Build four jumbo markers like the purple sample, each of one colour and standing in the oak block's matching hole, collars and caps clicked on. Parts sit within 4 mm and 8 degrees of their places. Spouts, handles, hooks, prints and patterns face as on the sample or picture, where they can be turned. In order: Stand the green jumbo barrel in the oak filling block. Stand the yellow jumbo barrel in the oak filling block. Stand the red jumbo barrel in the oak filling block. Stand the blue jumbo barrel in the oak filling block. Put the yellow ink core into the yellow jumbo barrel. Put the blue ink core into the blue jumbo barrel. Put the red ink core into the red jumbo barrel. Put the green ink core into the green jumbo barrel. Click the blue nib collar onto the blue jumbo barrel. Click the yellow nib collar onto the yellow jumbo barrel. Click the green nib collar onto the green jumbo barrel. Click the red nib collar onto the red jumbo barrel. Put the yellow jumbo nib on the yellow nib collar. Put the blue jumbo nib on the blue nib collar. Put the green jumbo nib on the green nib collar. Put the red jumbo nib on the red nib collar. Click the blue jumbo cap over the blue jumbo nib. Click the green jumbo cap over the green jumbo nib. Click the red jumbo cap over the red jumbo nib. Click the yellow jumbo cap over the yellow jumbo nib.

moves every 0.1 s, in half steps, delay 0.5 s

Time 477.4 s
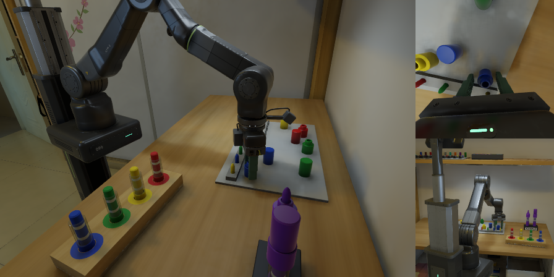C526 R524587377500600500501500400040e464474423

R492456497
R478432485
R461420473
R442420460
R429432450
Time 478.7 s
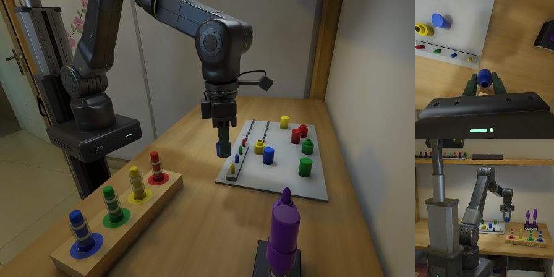C526 R503562362501600500501500400032e446458420

R410484437
R410488439499498502500
R408492438
R410496437
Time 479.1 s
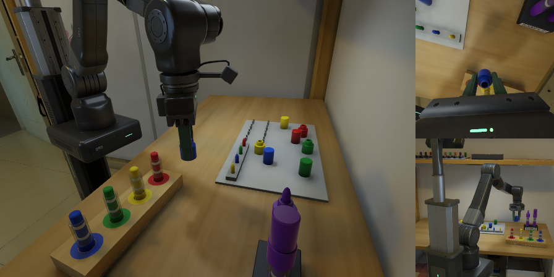C526 R485555349501600500501500400032e435453415

R413504440
R420512445
R440518461
R465522479
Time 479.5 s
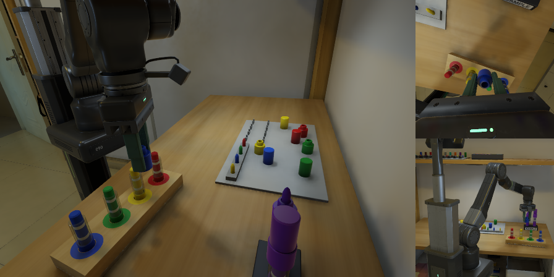C526 R465552335500600500501500400032e426451408

R486518493
R496512499
R499508502
R501506503
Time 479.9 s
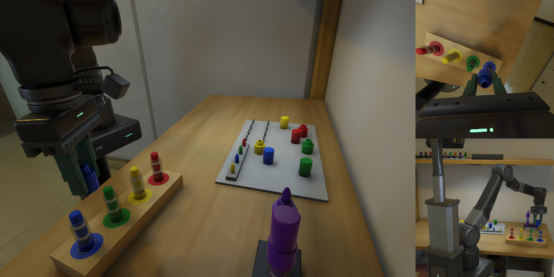C526 R447553322500600500502500400032e419453400

hold
R501500503
hold
hold
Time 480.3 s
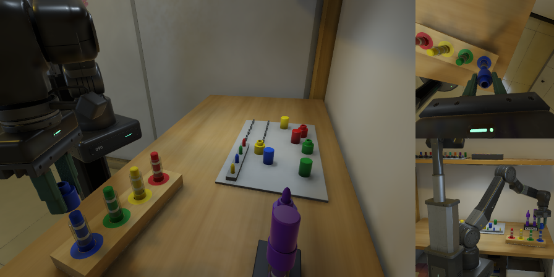C526 R442557318500600500502500400032e418455397

R499498504
hold
R499500504
R500508504
R500518506
R500524504
R499526504
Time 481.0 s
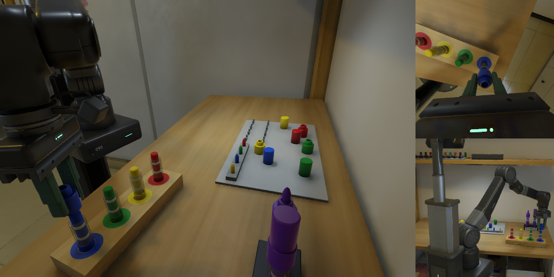C526 R442558318500600500502500400032e418456397

R499520502
R499512502
R499506502
R499504502
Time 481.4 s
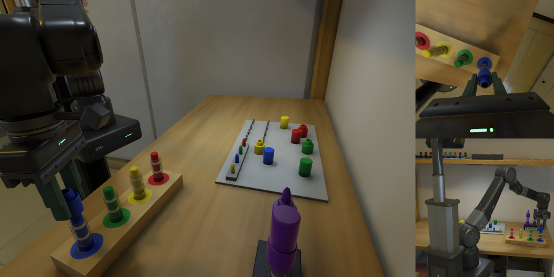C526 R442561319500600500502500400032e418456396

hold
hold
hold
R500504504
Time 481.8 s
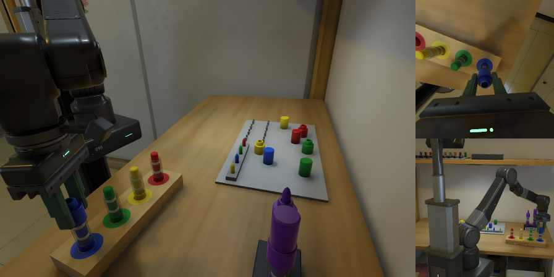C526 R442565319500600500502500400032e419458395

R500512504
R499516502
R499518502
R499524504
R499528504
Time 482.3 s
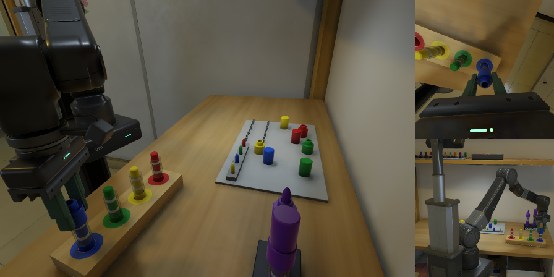C526 R442566319500600500502500400032e419458395

hold
hold
R499528504
hold
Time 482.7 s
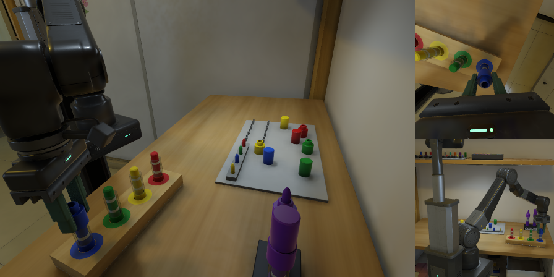C526 R442567319500600500502500400032e420459394

R499524504
R499512504
R499500504502500501513
R499498504
R499498504
hold
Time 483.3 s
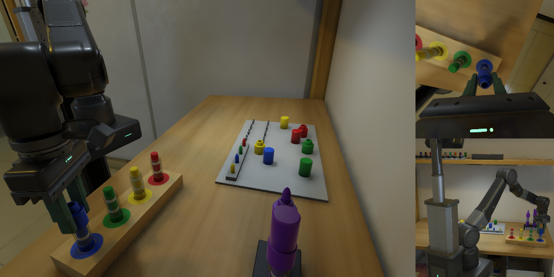C526 R442568319500600499502499400032e420459394

hold
hold
hold
hold
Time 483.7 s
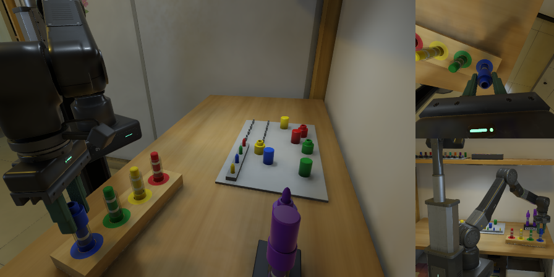C526 R442567319500600500502500400032e420459394

R499478502
R501458503500500500505
R504440506
R510434512500502500500
R532442533500504500500
R556458555500504500500
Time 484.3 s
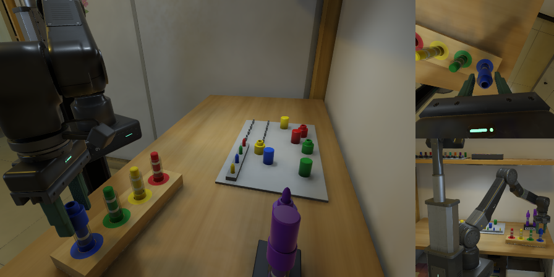C526 R442567319500600500502500400045e420459394

R571476569500506500500
R577486573500508500500
R579496576500508500500
R579500576501508498500
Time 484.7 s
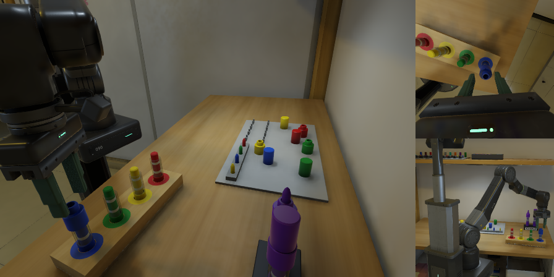C526 R443556320500600500501500400045e418455398

R579506576501508498500
R579508576500510500500
R579508576500510500500
R579510576501510498500
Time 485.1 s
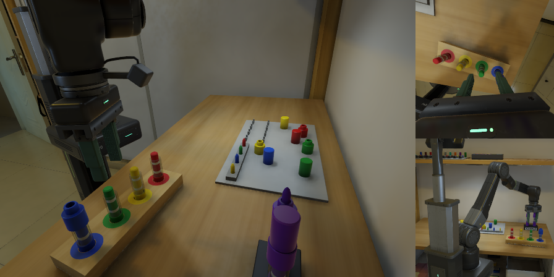C526 R457550333500600500497500400050e422450408

R577514573501510498500
R577516573500510500500
R579516574500510500500
R577518575501510498500
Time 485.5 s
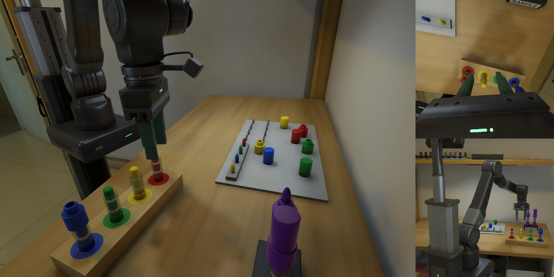C526 R475551349500600500490500400050e429448416

R576520573501508498500
R576520573500508500500
R577524573500508500500
R577524573501510498500
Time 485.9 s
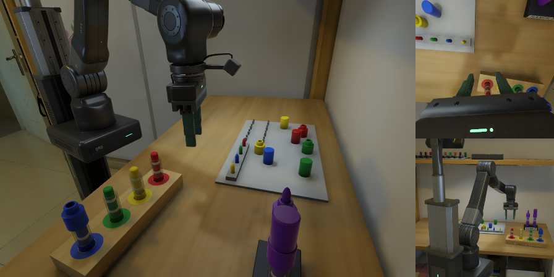C526 R492554365500600500482500402050e437449424

R576526571501508498500
R574530570501506498500
R569534566500506500500
R563536560500506500500
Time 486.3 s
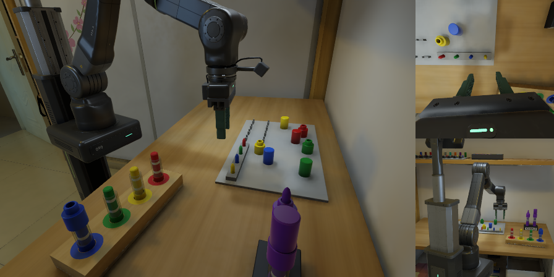C526 R509559381500600500476500403050e446453430

R544534542501504498500
R524530526501502498500
R509520510
R501514503
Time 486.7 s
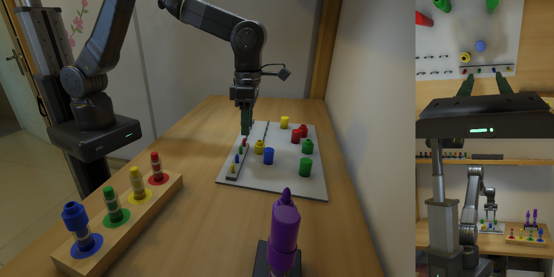C526 R526565396500600500470500405050e456459437

R498508499
R496506499
hold
R498500499
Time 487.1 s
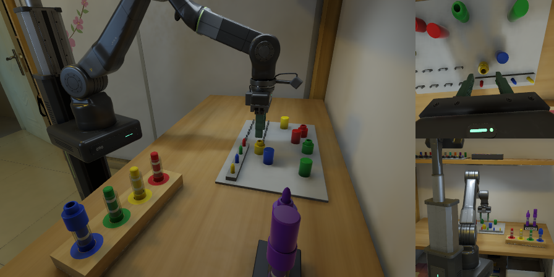C526 R536572406500600500467500406050e464466441

hold
hold
hold
hold
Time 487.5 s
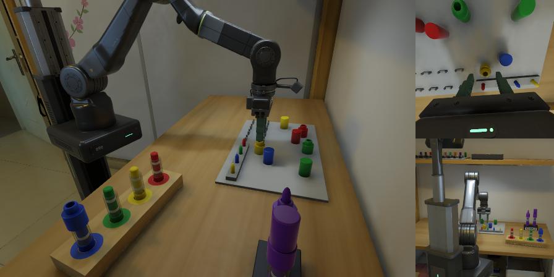C526 R536575406500600500467500406050e465468441

hold
R496498499
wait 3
R496512500
R496528500
R496544500
R498548499
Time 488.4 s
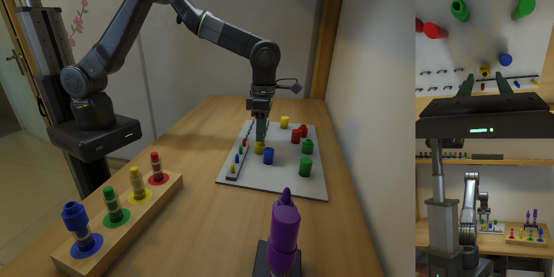C526 R536575406500600500467500406050e465468441

R498538499
R498524499
R497510501
hold
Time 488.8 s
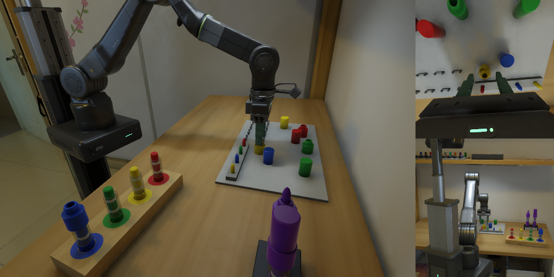C526 R536580406500600500467500406050e466469440

hold
R498498499500500500470
hold
hold
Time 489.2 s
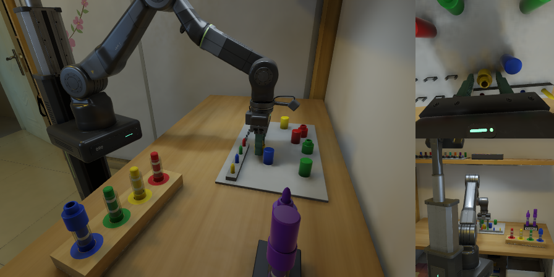C526 R536587406500600500467500406050e469473440

hold
hold
hold
hold
hold
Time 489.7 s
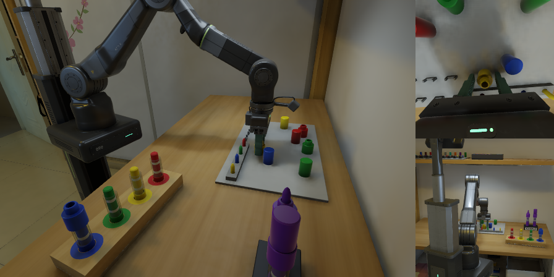C526 R536587406500600500467500406035e469473440

R496480499
R491460495
R473442481
R452434467
R435436457
R426444451
R422452446
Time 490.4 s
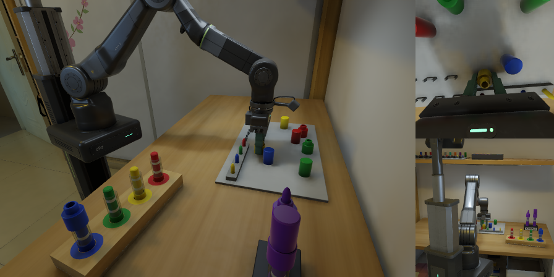C526 R536586406500600500467500406031e469473440

R418456444
R416462444
R416464444
R417468442
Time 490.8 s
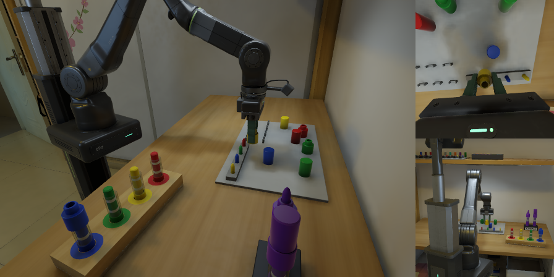C526 R527574400501600500467500406031e460463438

R416470444
R416472444
R414474443
R413478440
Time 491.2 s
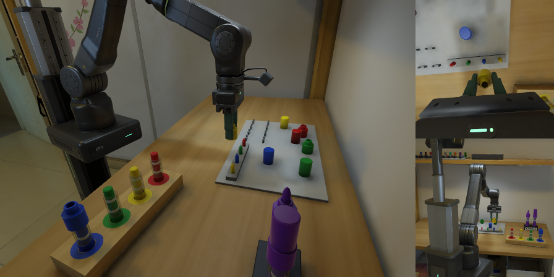C526 R510564388501600500467500406031e448453433

R415480441
R415486441
R415488441
R416494444
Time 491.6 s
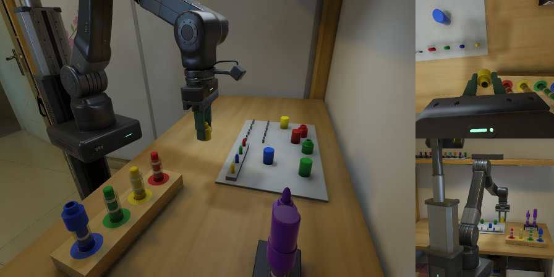C526 R492558375501600500467500406031e436447429

R422502450
R445512465
R469518480
R486518491
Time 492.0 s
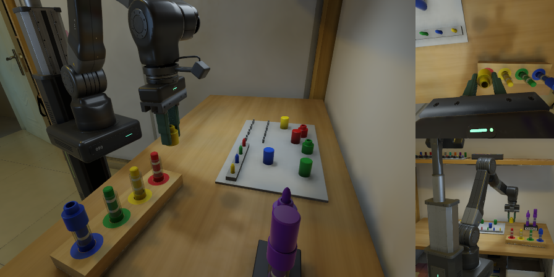C526 R474554362501600500467500406031e427444424

R496512499
R499508502
R499504504
R499502502
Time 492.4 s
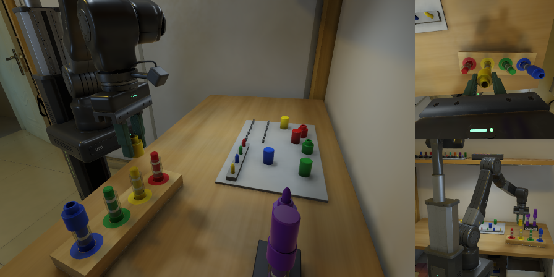C526 R458554352501600500467500406031e421443418

R499502502
hold
hold
hold
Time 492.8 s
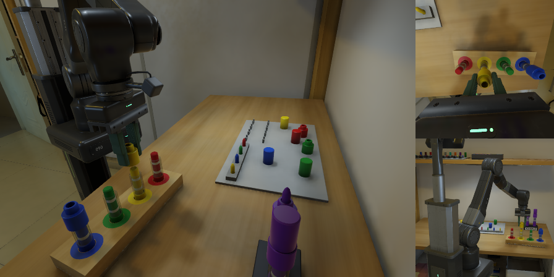C526 R457558350500600500467500406031e421445417

hold
hold
R500498504
hold
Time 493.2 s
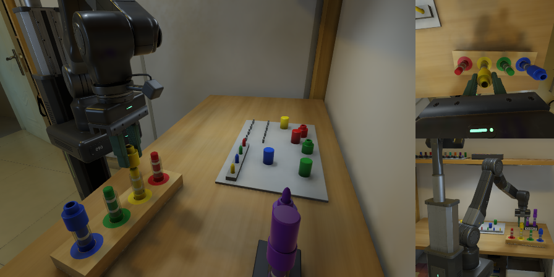C526 R457559350500600500467500406031e422445416

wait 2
R499508502
R499518502
R499526502
R499526502
R499520502
R499512502
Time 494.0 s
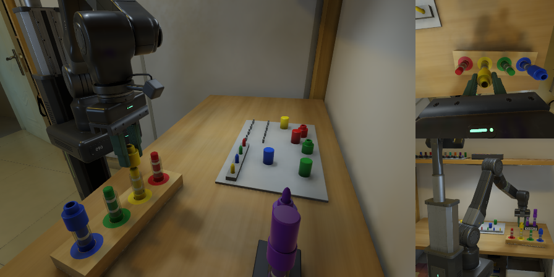C526 R457559351500600500467500406031e422445416

R499506502
R499504502
R499502502
hold
